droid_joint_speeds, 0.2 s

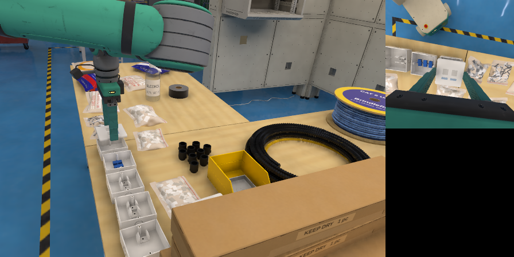R joints 68 85 -108 127 75 -79 105, 472 -70 85, 0 0 -100, 68 73 0, 85. Camera -179 -575 529, 83 29 -47, 36 -93 7

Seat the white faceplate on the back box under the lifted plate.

[-0.02, -0.09, -0.14, -0.07, -0.15, 0.07, 0.00, 0.44]
